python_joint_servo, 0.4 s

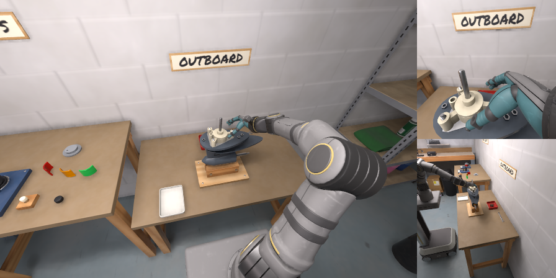R joints 65 27 45 103 53 34 -37, 555 -68 330, 19 71 -68, 97 -26 0, 81, tips 13 -7 104, 18 86 105, 4 86 105. Torso joints 540. Base. Head -12 44. Camera 20 141 816, 70 -15 -69, -21 -98 0
arm.servo_j([1.126, 0.467, 0.786, 1.804, 0.933, 0.592, -0.640])
arm.gripper.move(0.081)
arm.move_thumb(0.013, -0.007, 0.104)
arm.move_index(0.018, 0.086, 0.105)
arm.move_middle(0.004, 0.086, 0.105)
torso.move(0.540)
base.move(0.000, 0.000, 0.000)
head.move(-0.208, 0.768)

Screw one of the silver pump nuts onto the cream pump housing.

arm.servo_j([1.130, 0.457, 0.775, 1.786, 0.919, 0.621, -0.619])
arm.move_thumb(0.013, -0.008, 0.104)
arm.move_index(0.018, 0.087, 0.105)
head.move(-0.207, 0.767)
